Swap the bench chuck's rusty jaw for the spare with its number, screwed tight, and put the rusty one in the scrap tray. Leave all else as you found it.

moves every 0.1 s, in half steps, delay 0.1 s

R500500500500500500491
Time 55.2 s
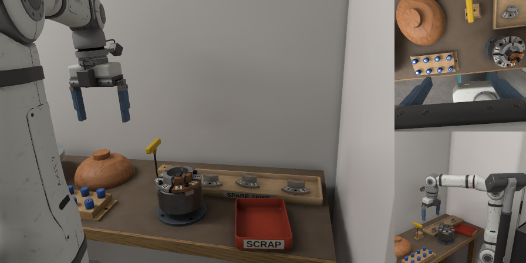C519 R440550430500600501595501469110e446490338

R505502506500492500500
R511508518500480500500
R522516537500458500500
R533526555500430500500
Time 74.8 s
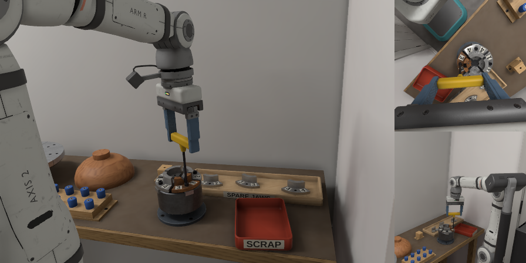C519 R487562409500600500440500580081e443490329

R500488500500504500500
R500488500500534500500
R500494500500556500500
R501498498500582500500
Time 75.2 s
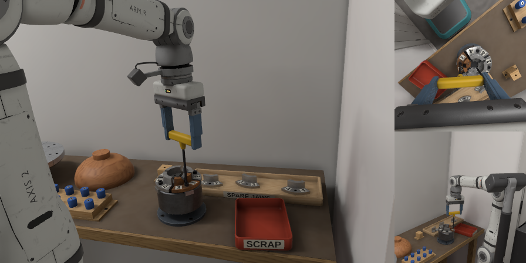C519 R487560410500600500437500578081e443490329

R501500498501606498500
R500500500500618497500
R498500499498620499500
R500500500500622500500
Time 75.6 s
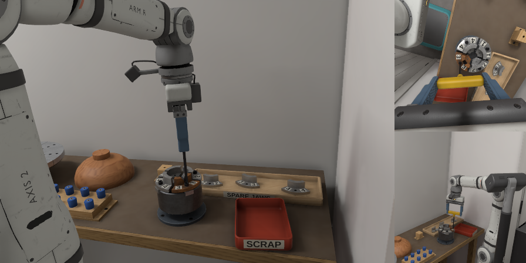C519 R487560409500600500501500600081e443490329

R501500498500622500500
R498500499500622500500
R498500499500622500500
R500500500498622499500
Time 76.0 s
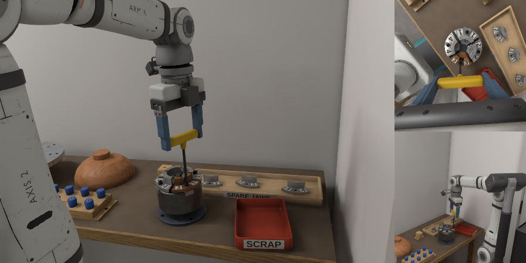C519 R487560409500600500577500563081e443490329

R500498500498622499500
R499500502501622498500
R498500499501622498500
R498500499500622500500
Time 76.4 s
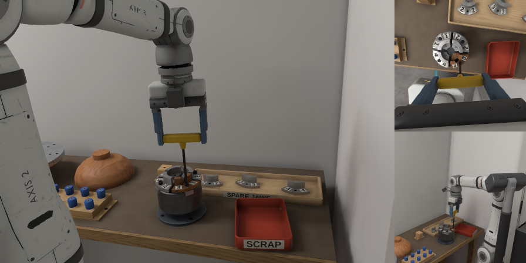C519 R487560409500600500596500471081e443490329

R500500500500622500500
R499500502500622500500
R499498502501622498500
R499500502498622499500
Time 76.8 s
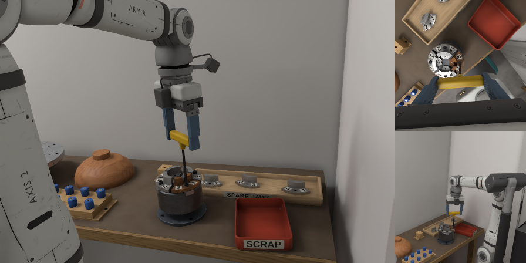C519 R486560409500600500549500413081e443490329

R500500500500622500500
R502500501500622500500
R500498500501622498500
R500500500500622497500
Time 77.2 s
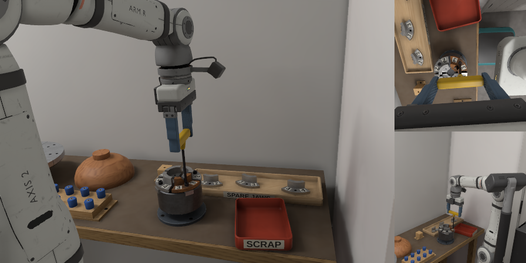C519 R486560409500600500465500406081e443490329

R500500500500618497500
R502500501500598500500
R502500501500570500500
R500502500500538500500
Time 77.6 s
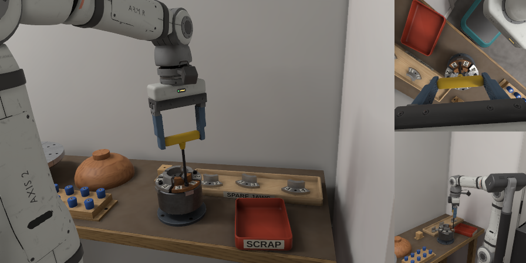C519 R486560410500600500408500461081e443490329

R500506500500514500500
R500508500
R500508500500500500500
hold
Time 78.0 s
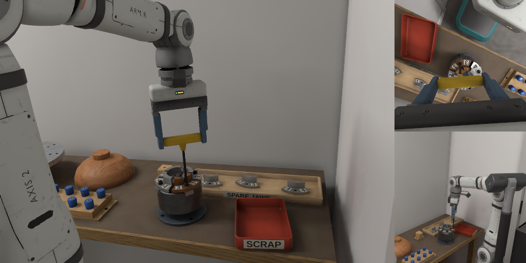C519 R487562410500600500403500477081e443490330

hold
R500500500500478500500
R500500500500452500500
R500500500500420500500
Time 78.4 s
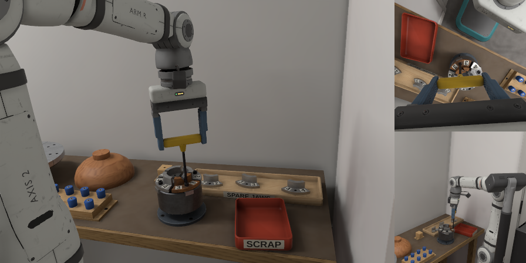C519 R486562410500600500404500472081e443490329

R500500500500400503500
R498500499499390502500
R498500499500386500500
R498500499500386500500
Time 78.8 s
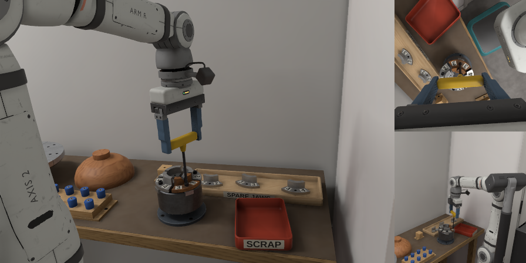C519 R486562409500600500441500419081e443490329

R498500499499386502500
R500500500498386503500
R498500499499386502500
R500500497500386503500
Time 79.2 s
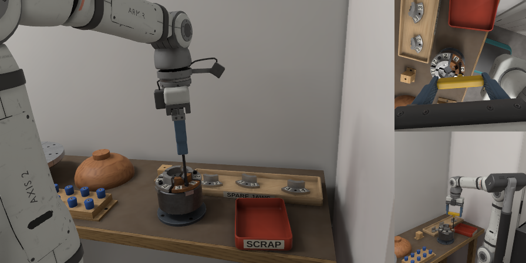C519 R486562409501600500518500402081e443490329

R500500497500386503500
R500500500499386502500
R500500500497386500500
R500500500499386502500
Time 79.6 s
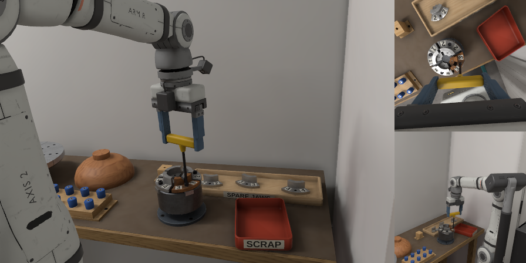C519 R486562409500600501584500446081e443490329

R501500498499386502500
R500500497499386502500
R501500498499386502500
R501500498499386502500
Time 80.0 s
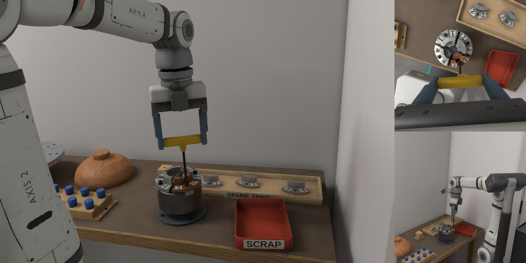C519 R487562409500600500597500524081e443490329

R500500500499388502500
R500500500498386499500
R500500500500386500500
R500500500499386502500
